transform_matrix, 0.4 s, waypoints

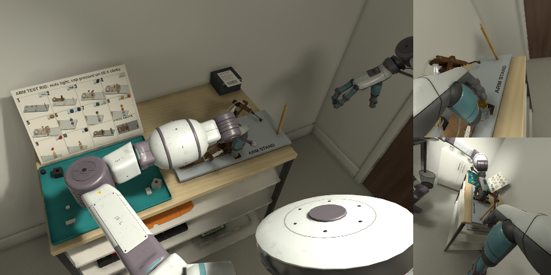R 804 -449 222, 0 1 -100, 9 100 1, 119, tips 21 -14 152, 30 130 154, 6 130 155. L 742 8 62, -1 -1 -100, -89 46 0, 22, tips 24 -35 153, 33 -76 153, 9 -79 153. Base. Camera -36 240 1015, 66 -9 -75, -10 -99 4
right matrix: -0.996 0.089 0.002 0.804 0.089 0.996 0.007 -0.449 -0.001 0.007 -1.000 0.222; gripper: 0.119; thumb: 0.021 -0.014 0.152; index: 0.030 0.130 0.154; middle: 0.006 0.130 0.155
left matrix: -0.460 -0.888 -0.007 0.742 -0.888 0.460 -0.010 0.008 0.012 0.002 -1.000 0.062; gripper: 0.022; thumb: 0.024 -0.035 0.153; index: 0.033 -0.076 0.153; middle: 0.009 -0.079 0.153
base: 0.000 0.000 0.000

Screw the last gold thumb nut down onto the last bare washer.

right matrix: -0.996 0.089 0.002 0.805 0.089 0.996 0.007 -0.449 -0.001 0.007 -1.000 0.222
left matrix: -0.037 -0.999 0.002 0.742 -0.999 0.037 -0.006 0.009 0.006 -0.003 -1.000 0.061; gripper: 0.017; thumb: 0.023 -0.046 0.151; middle: 0.009 -0.076 0.153
